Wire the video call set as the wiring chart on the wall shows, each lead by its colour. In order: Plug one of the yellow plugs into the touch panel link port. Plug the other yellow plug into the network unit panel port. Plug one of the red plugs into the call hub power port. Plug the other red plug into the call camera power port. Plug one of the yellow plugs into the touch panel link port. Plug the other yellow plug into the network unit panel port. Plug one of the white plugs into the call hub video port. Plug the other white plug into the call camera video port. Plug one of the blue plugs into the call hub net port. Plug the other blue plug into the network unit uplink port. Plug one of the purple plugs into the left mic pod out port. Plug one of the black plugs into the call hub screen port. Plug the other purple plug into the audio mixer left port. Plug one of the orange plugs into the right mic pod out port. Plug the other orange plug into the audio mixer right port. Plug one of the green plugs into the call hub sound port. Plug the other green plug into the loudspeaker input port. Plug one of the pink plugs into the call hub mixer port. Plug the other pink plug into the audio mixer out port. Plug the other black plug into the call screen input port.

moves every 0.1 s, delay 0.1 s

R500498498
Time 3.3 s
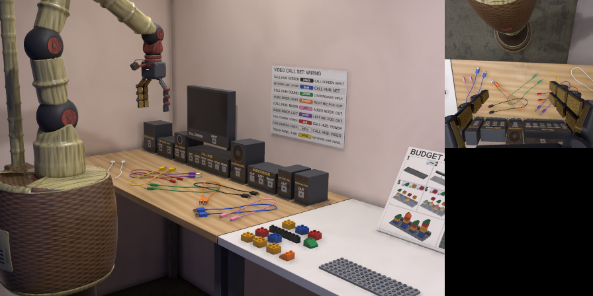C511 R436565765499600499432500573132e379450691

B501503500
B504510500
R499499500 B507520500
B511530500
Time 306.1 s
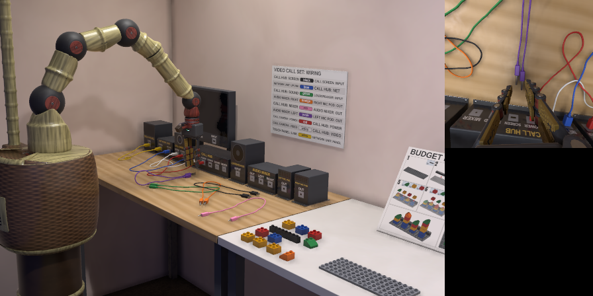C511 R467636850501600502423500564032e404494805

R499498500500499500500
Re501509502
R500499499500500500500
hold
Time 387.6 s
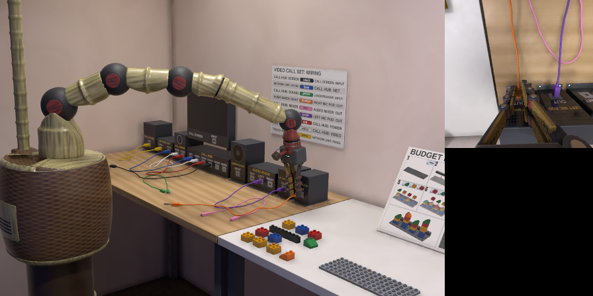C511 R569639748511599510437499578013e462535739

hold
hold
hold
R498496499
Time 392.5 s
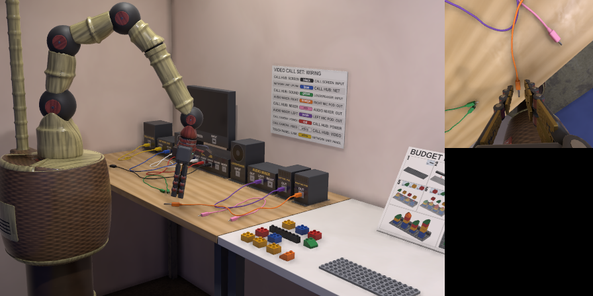C511 R460636741481598502487500401027e416481739

hold
hold
hold
hold
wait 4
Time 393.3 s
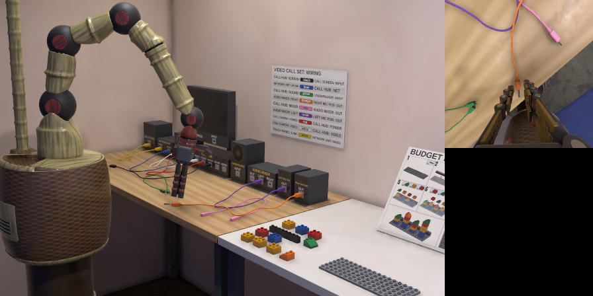C511 R460636741481598502487499401024e416481739

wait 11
R499498500500507500503
R499498500500512500503
R499499499500509500503
R498499499500503500503
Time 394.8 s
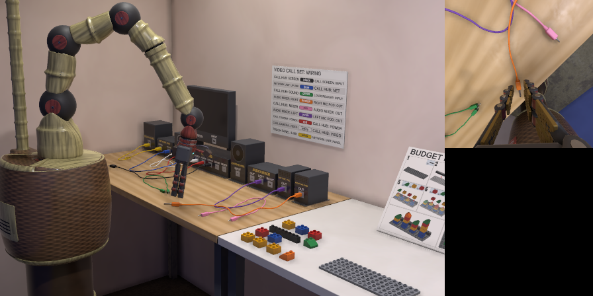C511 R461636742481598504478499402024e416481738

R498498500
hold
hold
hold
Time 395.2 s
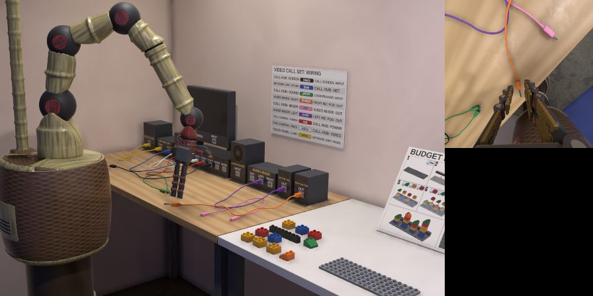C511 R460636741481598504476499403027e416481738

hold
hold
hold
R498498501
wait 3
R499499501
R498498502 B500498500
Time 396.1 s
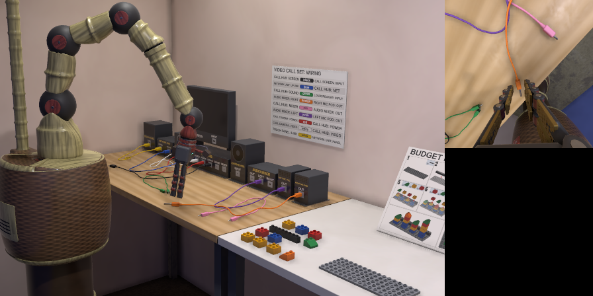C511 R460636742481598504476499403027e416481738

R496498503 B500496500
R495498504 B500494500
R493499506 B500492500
R492499507 B500491500
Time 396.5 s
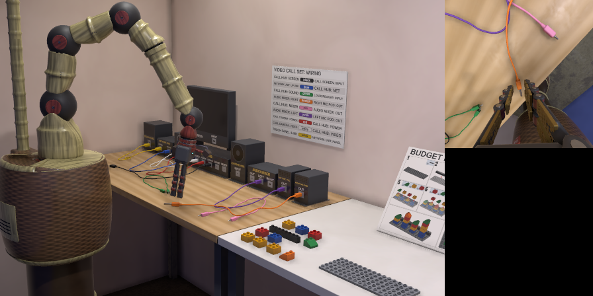C511 R460636742481598504476499403027e416481737

R491499508 B500489500
R490498510 B500488500
R490498510 B500487500
R489498511 B500485500
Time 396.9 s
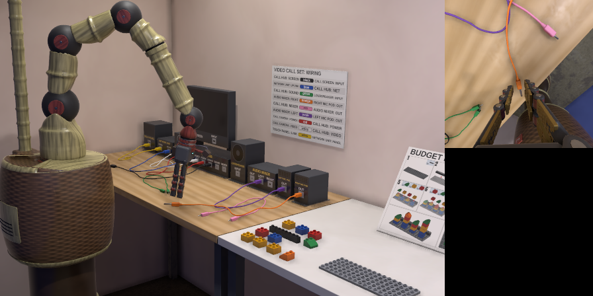C511 R460636742481598504476499403027e418479736

R489498512 B500484500
R488499511 B500484500
R488499511 B500484500
R488498512 B500484500
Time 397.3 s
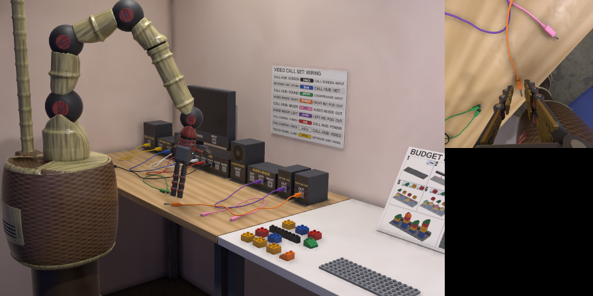C511 R460636742481598504476499403027e420479734

R488498512 B500485500
R489498512 B500485500
R490498511 B500486500
R490499509 B500487500
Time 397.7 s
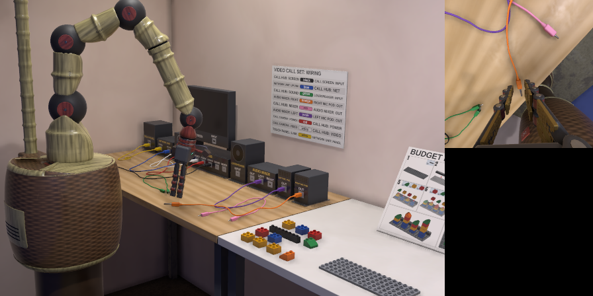C511 R460636742481598504476499403027e422477731

R490499509 B500488500
R492498508 B500490500
R493498506 B500491500
R494498505 B500493501
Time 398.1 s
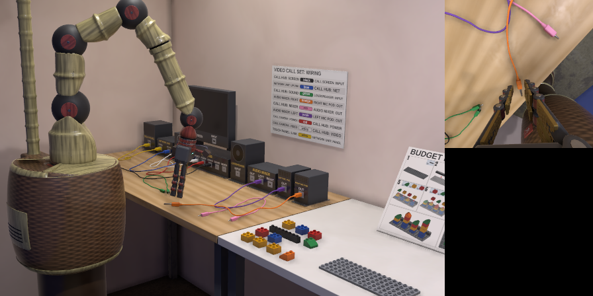C511 R460636742481598504476499403027e423477730

R496499503 B500495501
R497499502 B500497500
R497499501
hold
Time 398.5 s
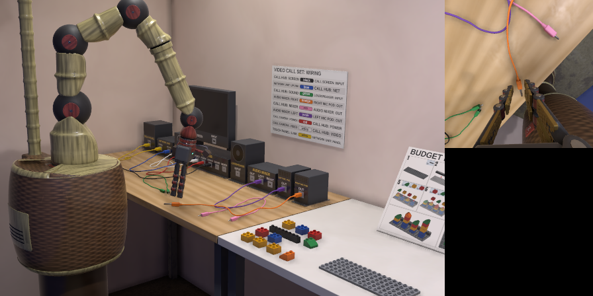C511 R460636742481598504476499403027e424476729

hold
hold
R499498500500499500500
R500497500500494500500
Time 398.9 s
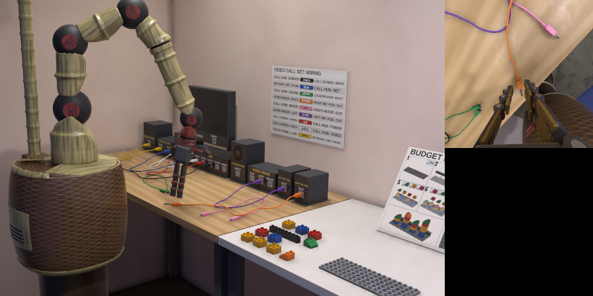C511 R460636742481598504476499403027e424476729

R500497501500490500503
R500497501501490499500
R500497501501492499500
R499498500500495500500
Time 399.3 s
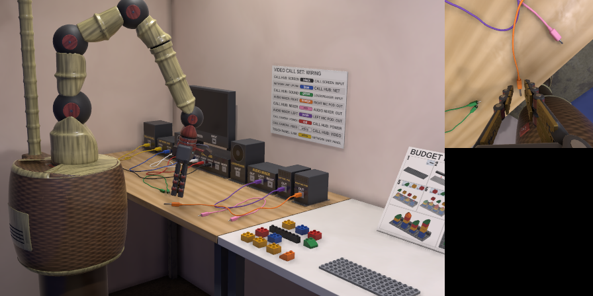C511 R460636742481598502487500401027e424476729

R499500500500498500503
R499500500500500500500
hold
hold
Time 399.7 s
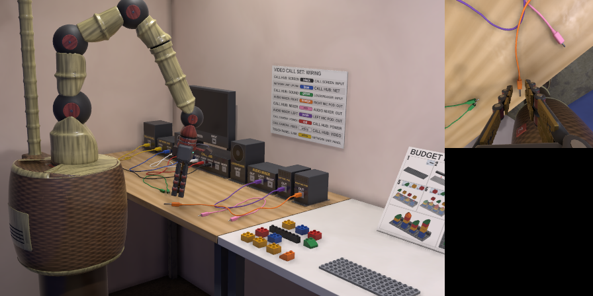C511 R460636743481598501492500400030e424476730

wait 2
R499512499500500500492
R499524498
R499525498
R500517499500500499478
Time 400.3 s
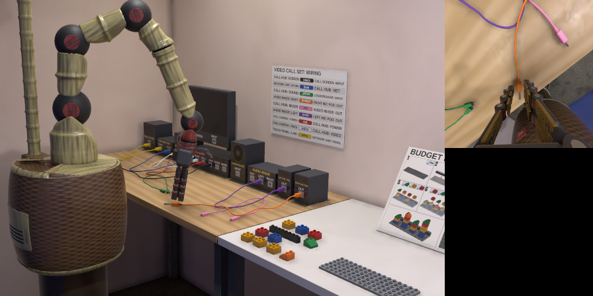C511 R460641742481598501492500400022e428480730

R499508499
hold
hold
hold
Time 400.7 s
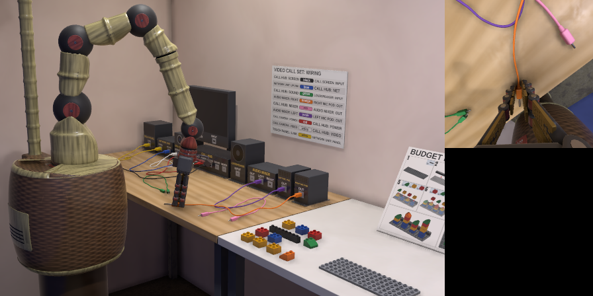C511 R461646742481598501492500400013e431483731

hold
R499497500
R499483500500501500500
R500466500500503500500
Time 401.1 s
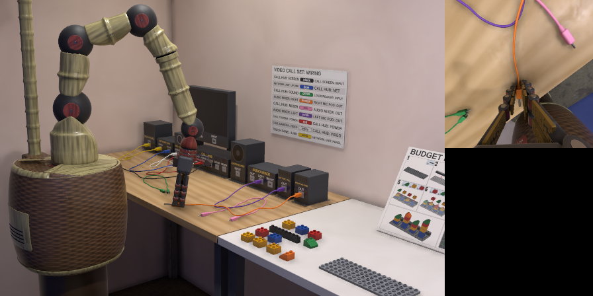C511 R461646742481598501492500400013e431483731

R508455500500511500500
R516451499500520501500
R524449499501528501500
R529448499501534501500
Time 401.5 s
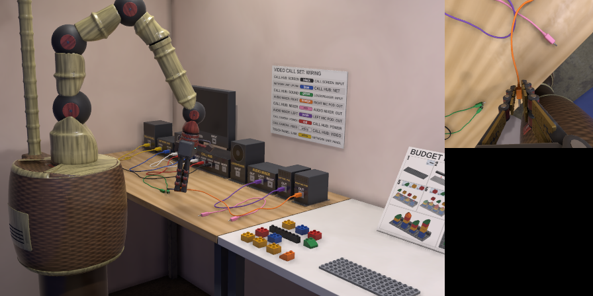C511 R464629742482598504475500403012e421473727

R530448499500536501500
R530449500500536500500
R530455502500536500500
R529463503500535500500
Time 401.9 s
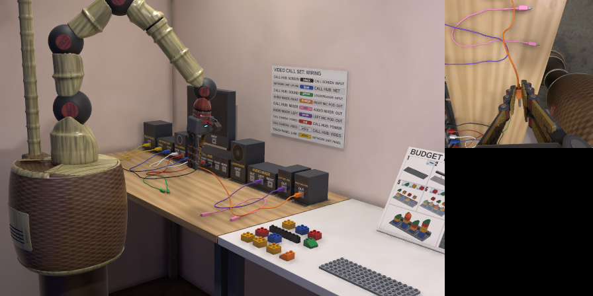C511 R477607742487598513430500428012e414465723

R530475507501536500500
R531487510501536500500
R532501513500535500500
R533513517500535499500
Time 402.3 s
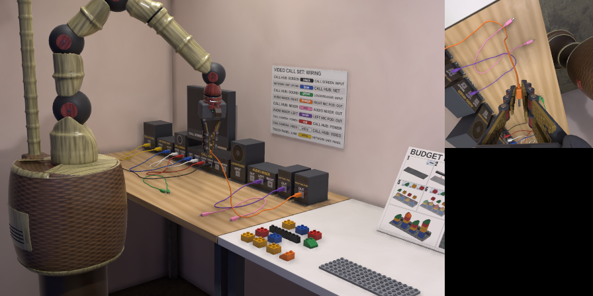C511 R491597745495598518403499475012e414463723

R532526520501536499500
R533534522501536499500
R533538523501535498500
R533539524500535498500
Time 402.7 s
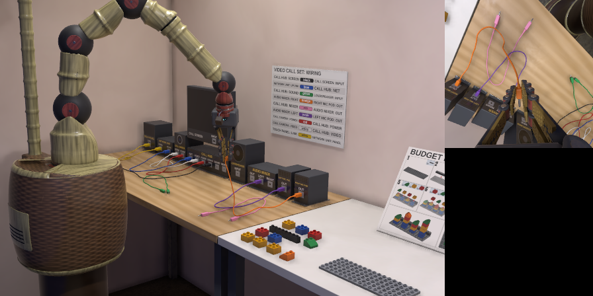C511 R506607754504598518404499528012e426470727

R531539524500535498500
R531538524501532498500
R528539522501522498500
R524538519501511499500
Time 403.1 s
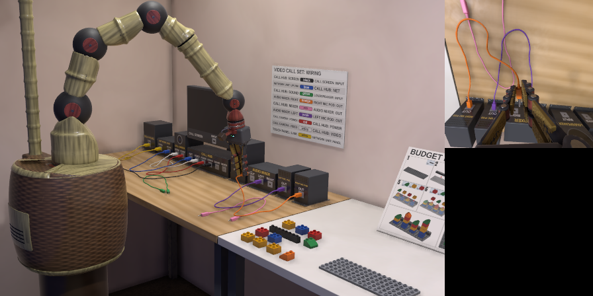C511 R521625764513598513430500572012e441482736

R520529516500504499500
R517517514
R513506512
R509500509
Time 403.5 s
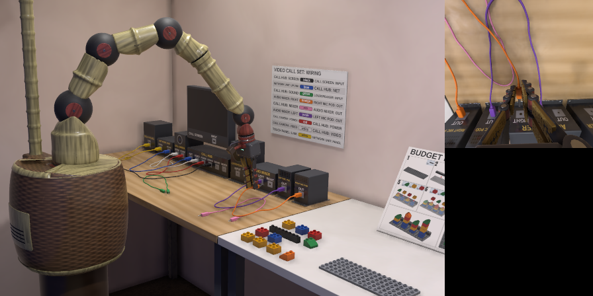C511 R531638772514598511438500579012e451494742

R505498505
R502498502
hold
hold
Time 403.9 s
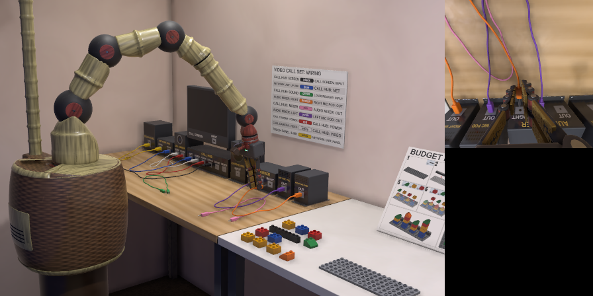C511 R534639774515598511438500578012e453496743

hold
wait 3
R504497504500500502500
R508496509499500504500
R510497510
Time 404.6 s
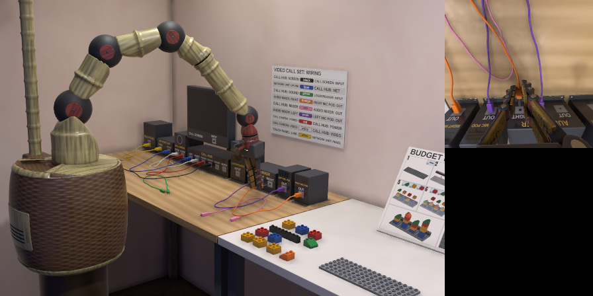C511 R535638776513599511438499578012e455498744

R507498507
R504497503
hold
hold
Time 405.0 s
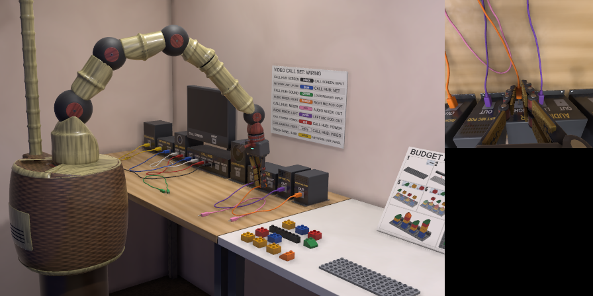C511 R538639778511599510438499578012e456500745

R503498503
R506498506
R508498507
R509498507
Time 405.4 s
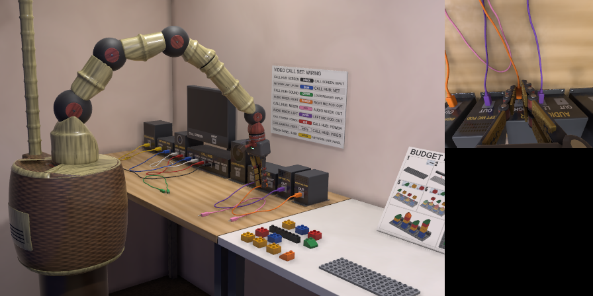C511 R539639779511599510438499578012e457501746

R511498508
R512498510
R510498508
R506498505
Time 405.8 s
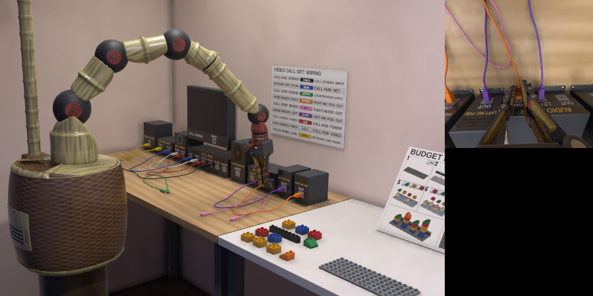C511 R542639781510599509438499578013e459504748

R501498501
R498498499
R497498499
hold
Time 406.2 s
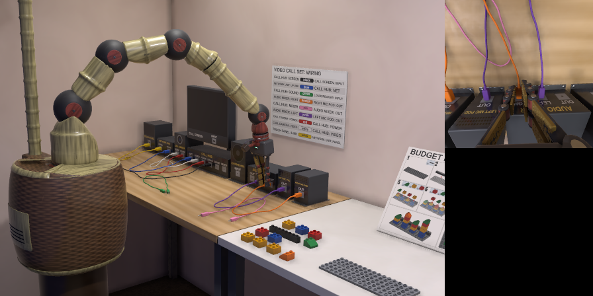C511 R542639781510599510437499578012e459503747

hold
hold
hold
R497497498
hold
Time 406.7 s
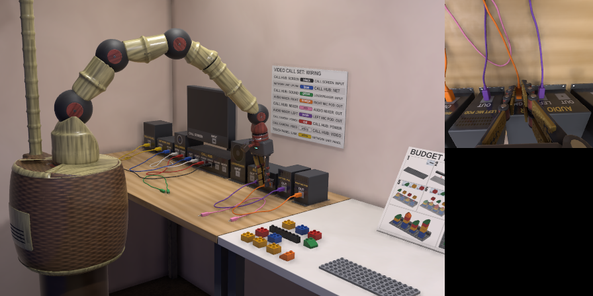C511 R542639781511599510438499578012e458502747

hold
R497497499
R498497499500500500514
hold
hold
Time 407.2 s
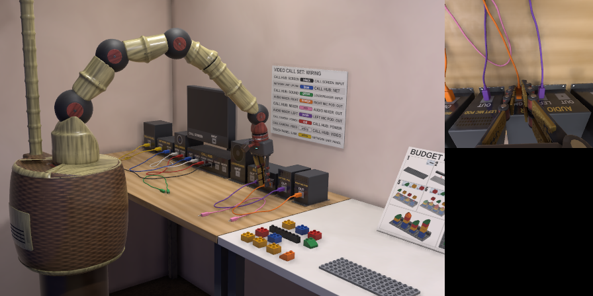C511 R542639781511599510438499578012e458502747

hold
hold
hold
hold
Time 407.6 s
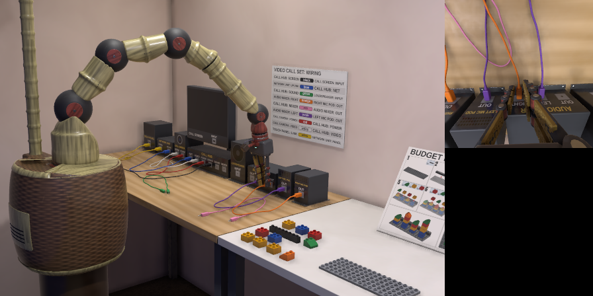C511 R542638781511599510438499578024e458502747

hold
R498496500
R495484498
R491471495500501500500
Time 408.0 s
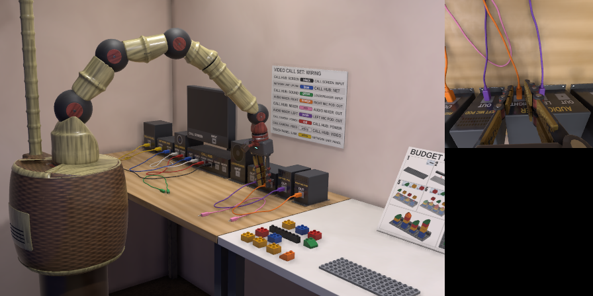C511 R542638781511599510438499578027e458502747

R485459495500504500500
R477455497500507500500
R465460501500514500500
R452471504500521500500
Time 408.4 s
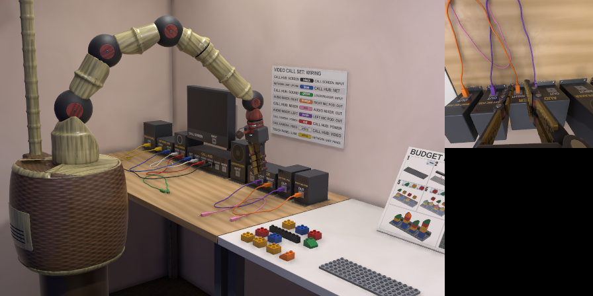C511 R536623779512599510442499582027e449489744

R443484506500525500500
R438494506500528500500
R436499506500529500500
R437499506500528501500
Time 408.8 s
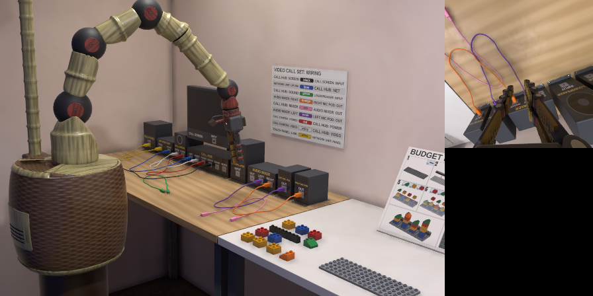C511 R513615781516599505475499597027e432476745

R437499506501528501500
R437499505500529501500
R437499505500529501500
R438499506500528501500
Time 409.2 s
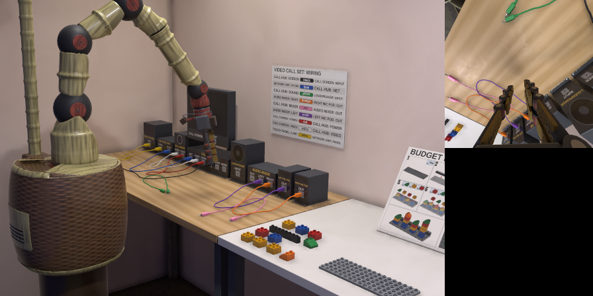C511 R485615782518598497518499598027e415469746

R438500505500528501500
R439503505500529501500
R443514505500527501500
R449526504500523501500
